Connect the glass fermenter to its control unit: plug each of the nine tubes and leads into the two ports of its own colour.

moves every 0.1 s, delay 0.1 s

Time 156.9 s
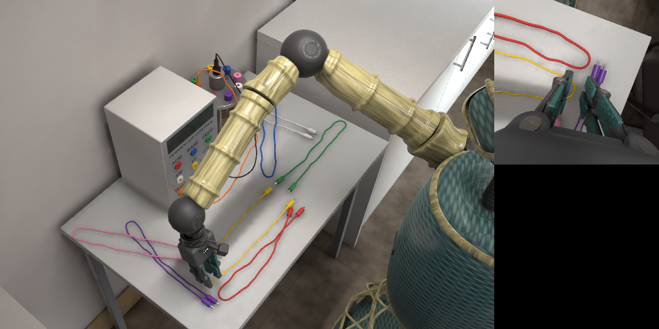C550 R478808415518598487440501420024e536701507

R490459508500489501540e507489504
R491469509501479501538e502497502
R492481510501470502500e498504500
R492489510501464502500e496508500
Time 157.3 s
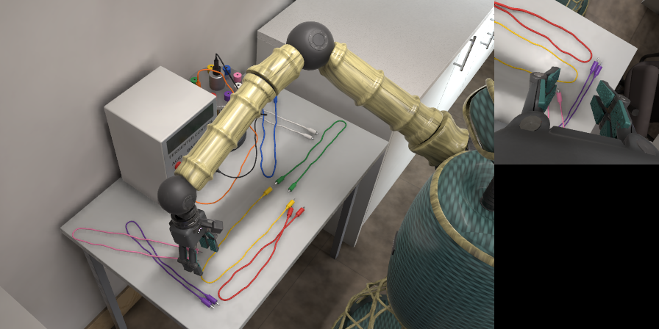C550 R474792419519598492459500409066e539697509

R493493510501461503500e494510500
R493496510501460503500e496508502
R493497510500460503500e497508504
R494498509500460503500e498508506
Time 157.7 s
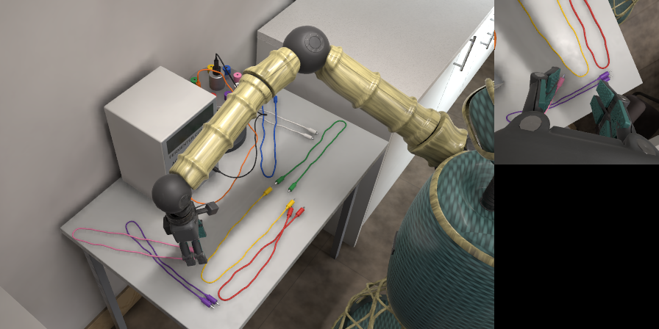C550 R471789424516599504517501401066e537700510

R494499509499460503500e499508508
R494499509498461503500e500508511
R494500509498461503500e500510514
R494501509498460502500e500511514
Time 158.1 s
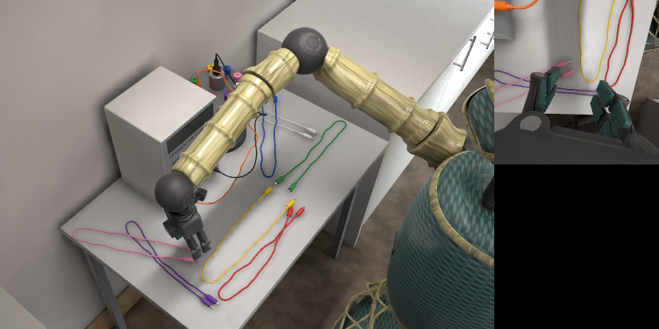C550 R468788428508599509570501428066e537704514

R494501508498460502500e500512515
R493500509497460501500e501513517
R494501509497461501500e501514517
R494502508497461500500e501515517
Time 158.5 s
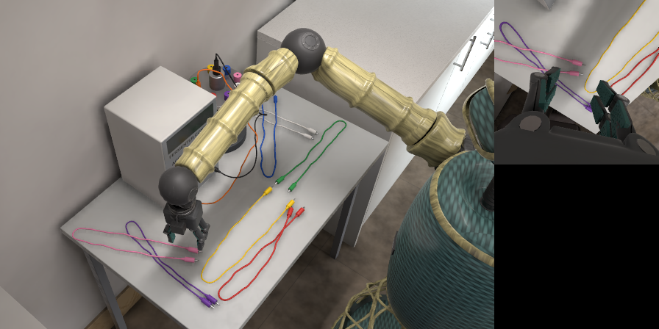C550 R465789432501600508598501481066e537709521

R495502508497460500500e500516516
R494503508497460500500e500517515
R494504509497460499500e500518514
R494504509498460498500e499518511
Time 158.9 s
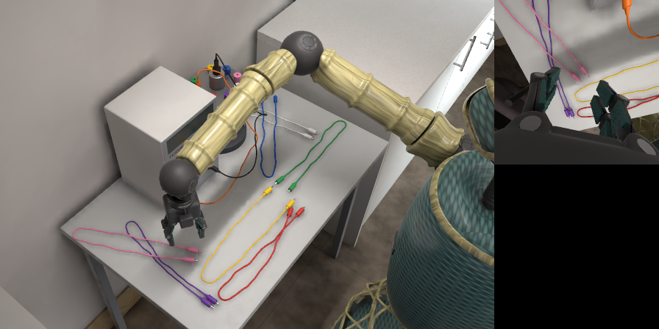C550 R462790436498600503592501540066e537716528

R495505508498461498500e498518509
R495508508498461498500e498518508
R496511508498463498500e497519506
R496516507499467498500e497518504
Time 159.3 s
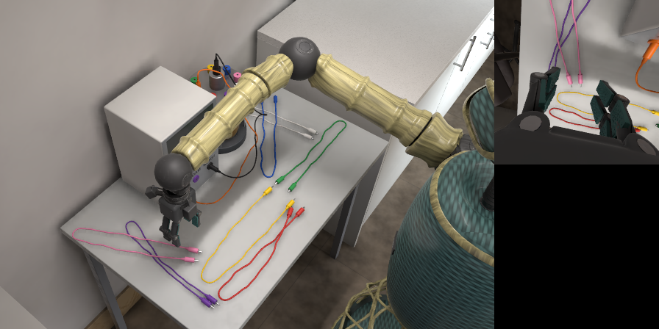C550 R460793439501600500553500585066e536724532

R498525504500477498500e496519502
R499531502500486499500e496520502
R500528501
R501519500
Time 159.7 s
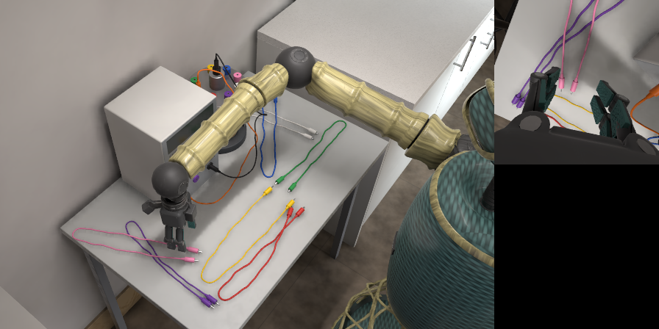C550 R459804441504600500525499597066e535733533

R502510499500500500500
R501506499
hold
R500500500
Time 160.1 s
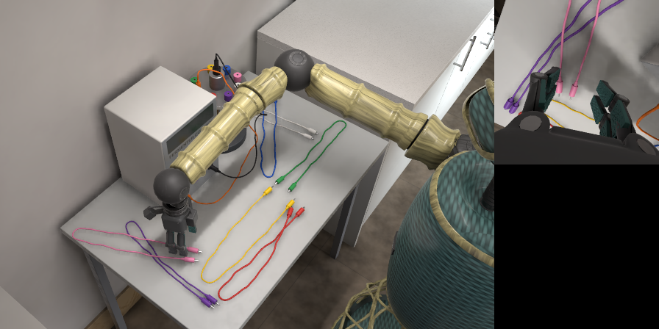C550 R460808441504600500524499597066e534735533

hold
hold
R499503500500500500460
R499507500500500500460
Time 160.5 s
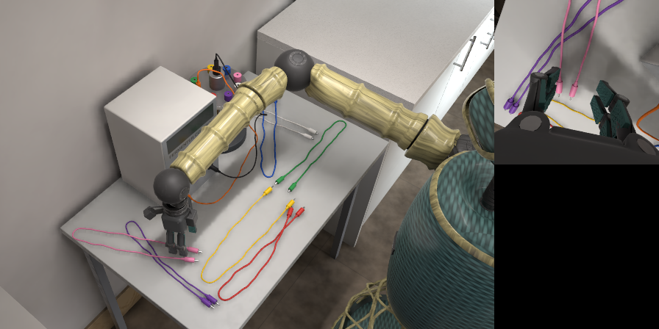C550 R459808441504600500524499597066e534735533

R499509500500500500460
R500509500
R500510500e499507501
R500511500e498509500
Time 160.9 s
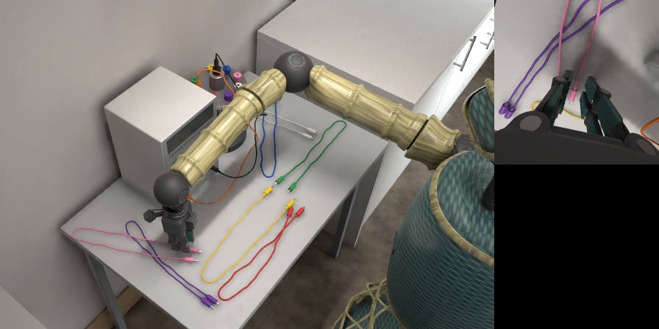C550 R459812441504600500524499597025e534737533

R500511500e500507502
R501509500e499505500
R501506500
R500504499
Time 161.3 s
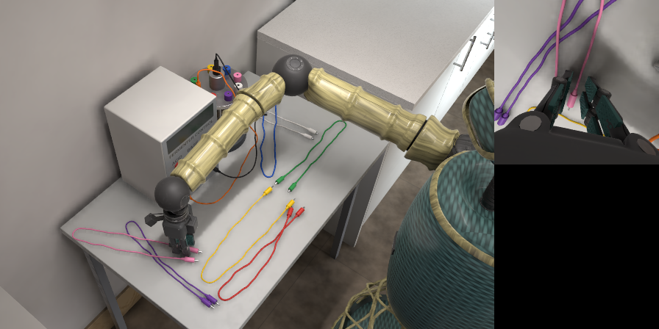C550 R459817441504600500524499597025e533740533

hold
hold
R500500500500500500475
hold
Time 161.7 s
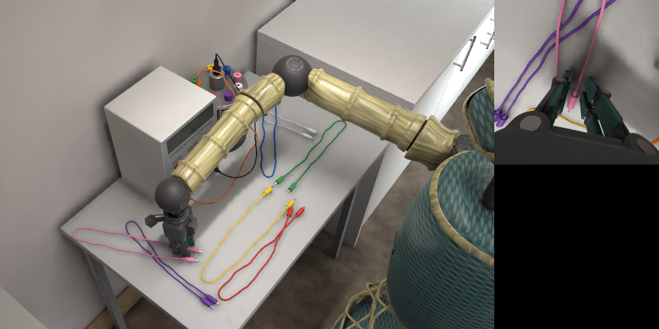C550 R459817441504600500525499597025e533740533

hold
hold
R501500500
hold
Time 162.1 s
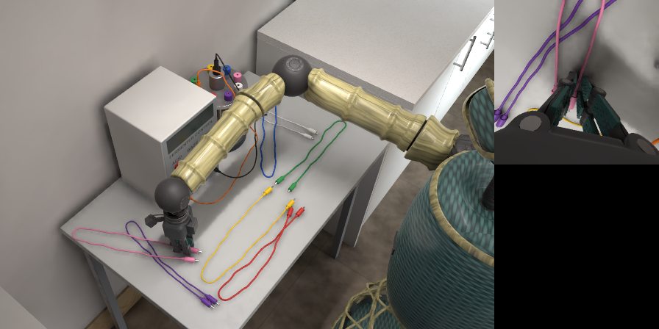C550 R459817441504600500525499597013e533740533

hold
hold
R500488500
R500474500e503488501
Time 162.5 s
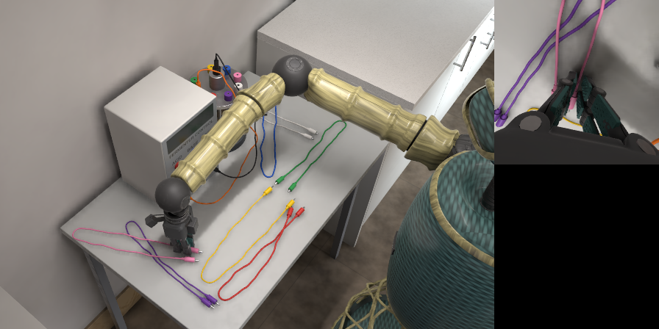C550 R459817441504600500524499597012e533740533

R500457500500503500500e505480501
R500447501500507500500e507473501
R501439503501514501500e509466500
R502437504501520501500e511464500
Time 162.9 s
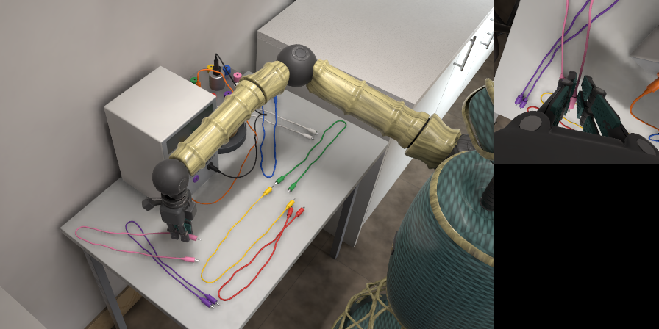C550 R459797442503600499532500595012e535732534

R501437505501525501500e512463499
R501439506502527501500e512464497
R501440506503528501500e513463494
R501440505502528501500e513463492
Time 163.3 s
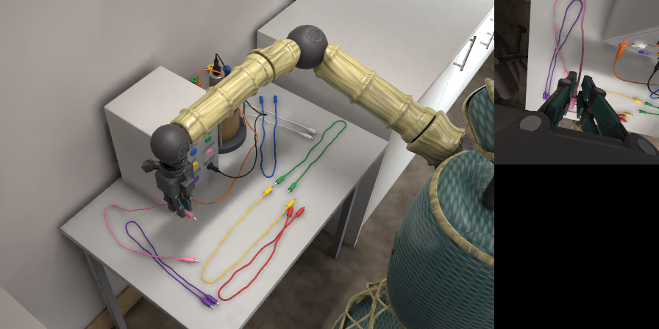C550 R460770444500600501565499576012e540716533

R502440505502528501500e513464491
R502443506502527501500e513467491
R503452507500523500500e513474495
R506462510498518500500e514481502
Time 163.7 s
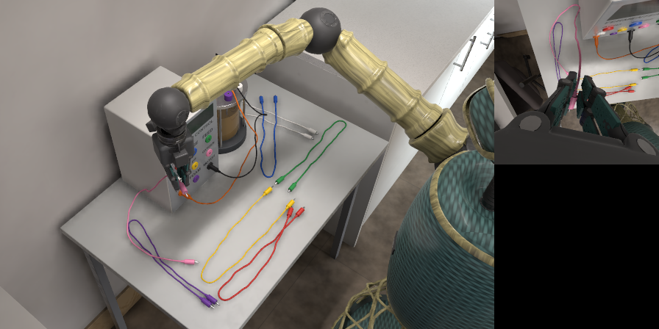C550 R461745447499600503590499543012e546700530

R514476523498515500500e520487518
R522488535499515500500e526492532
R527503540499520500500e530497539
R529517537499527500500e530500538
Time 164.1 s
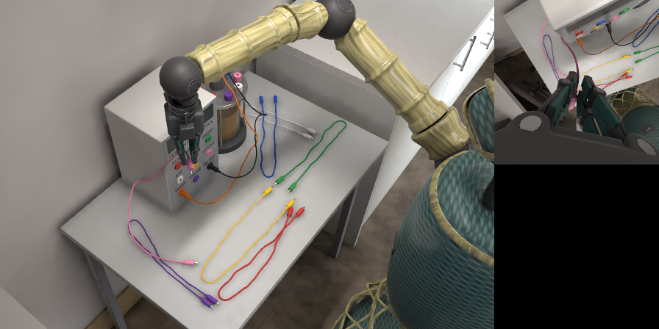C550 R468736458499600501598501519012e555694537

R526526528500534499500e527500531
R523528520500538499500e523498523
R521529515499540499500e521497519
R519529514499540500500e520496517
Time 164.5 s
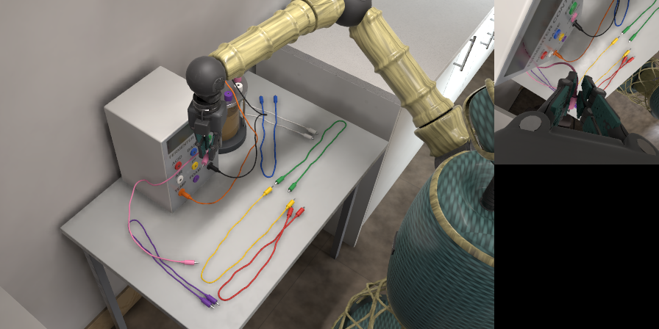C550 R479747470499600500594501467012e567693550

R518529513499540500500e518496514
R518531511499541500500e517496512
R518530511500541500500e517495510
R518529511500541500500e516494508
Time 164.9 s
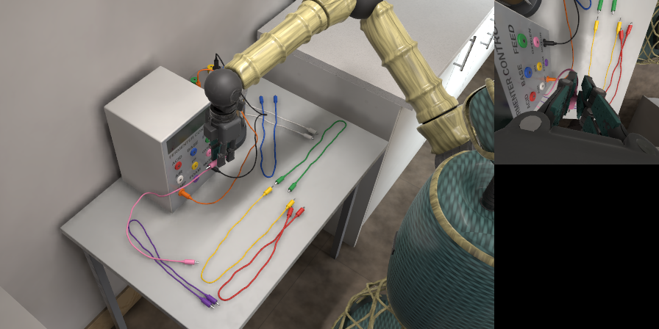C550 R488761475498600499558501418012e576692557

R517529512500541501500e515494507
R516530512500541501500e513494505
R514530514500541500500e512494503
R512529515500540500500e510494502
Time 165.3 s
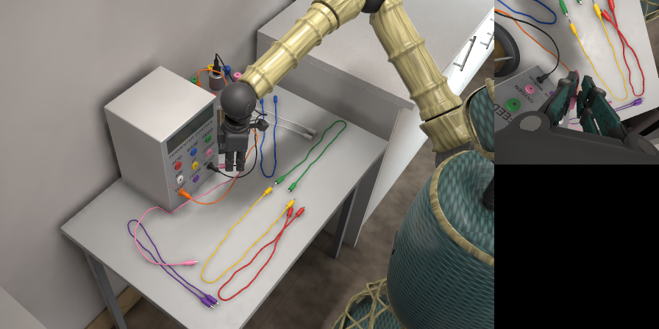C550 R495774481496600501499501400012e582689560

R508527515500538501500e507495501
R503524517500534501500e504496500
R492518520500524500500e499501500
R482511522500515500500e495505501
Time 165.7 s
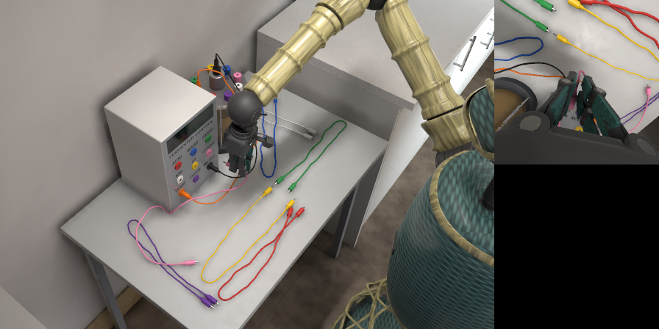C550 R497786488496600503449500414012e586687560

R481505517500507500500e494505500
R485501512e496504500
R491499506e497502499
R495500503e498501500
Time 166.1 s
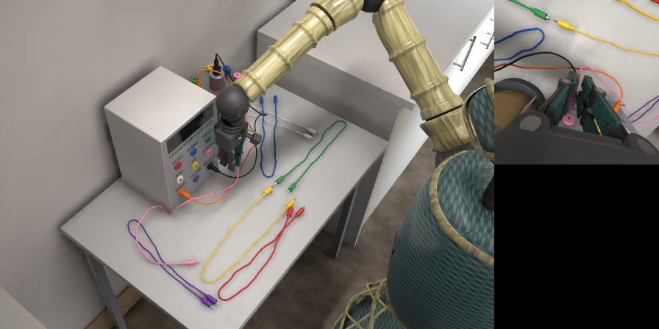C550 R490788495496600503441500420012e584689561

R498500501e499500500
hold
hold
R500500500
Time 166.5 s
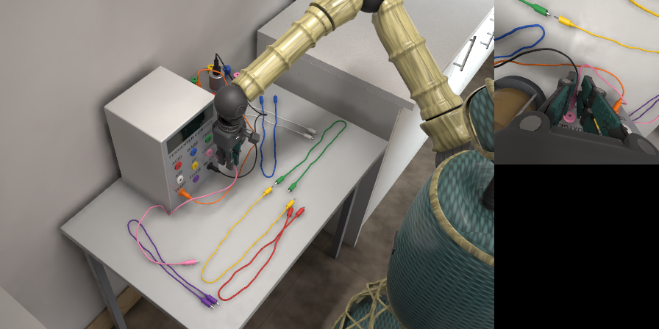C550 R489788496496600503441500419012e583689561

hold
R500500500500501500500
R499500498
R498500497501501500500
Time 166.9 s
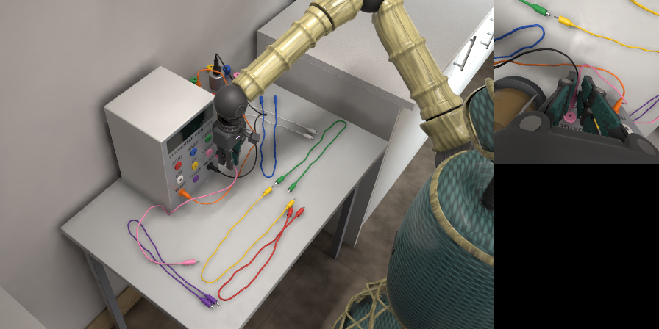C550 R489788496496600503440500420012e583689561

R496500498
R496499499
R496499500
R496500502
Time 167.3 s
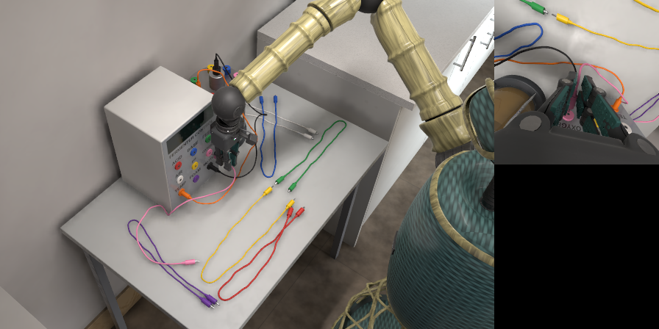C550 R488788495496600504440501420012e582689559

R496500502
R496500502500500501500
R496500503
R496500503501500501500
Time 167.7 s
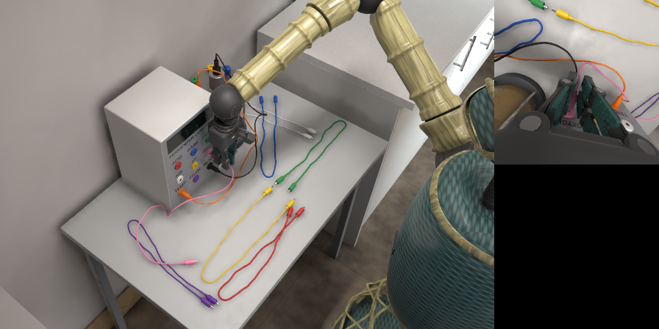C550 R486788496496600504439500420012e581689559

hold
hold
hold
R498499501500500501500
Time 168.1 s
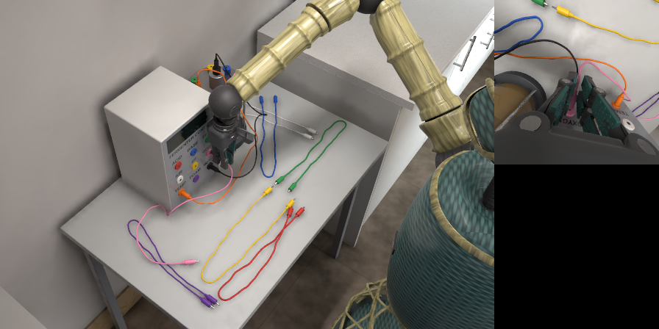C550 R485788497495600505440501420012e581689559

R496500502e500503502
R495500503501500502500e500503501
R494500504
R493499505
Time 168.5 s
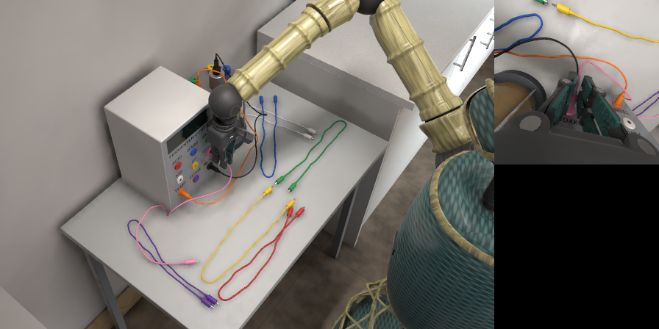C550 R485788497494600505440500420012e581690559

R493499505
R493499505
R492500506
R491500506
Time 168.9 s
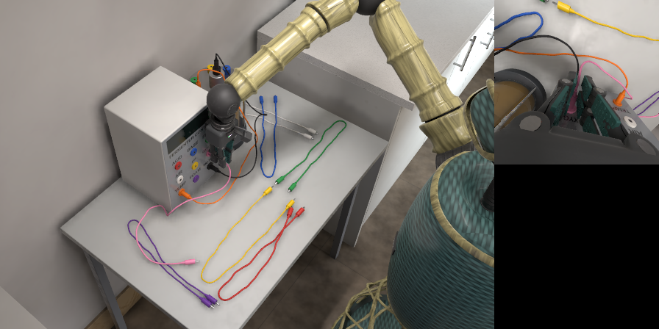C550 R484788498495600504440500420012e581691559

hold
hold
R495500504
R498500501
R500500500
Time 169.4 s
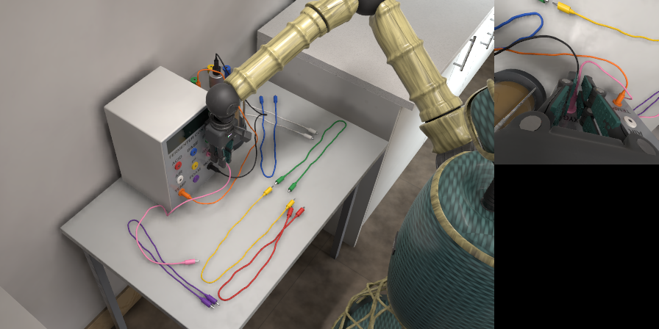C550 R484788498496600504440500420012e580691559

R501500499501501501514
hold
hold
hold
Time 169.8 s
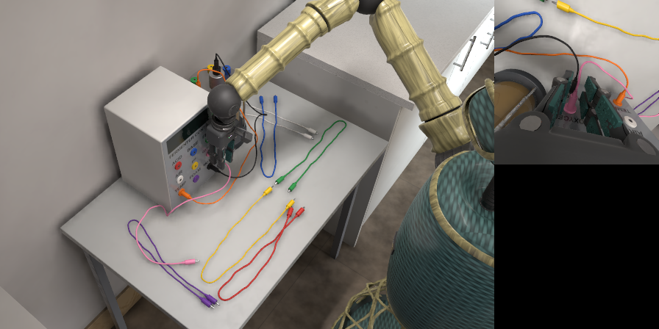C550 R484788498494600505439500421027e581689559

hold
hold
R504488497e504497501
R507476494500499500500e509493501
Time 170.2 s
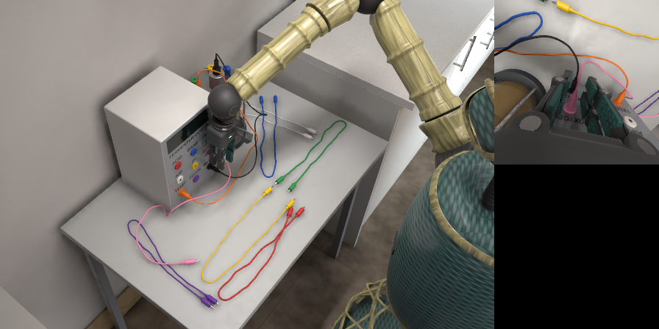C550 R484788498494600505439500421027e581689559

R507469490500494500500e509491499
R504470486500487500540e506493498
R498479482500477499500e497500498
R494489479500468498500e488508499
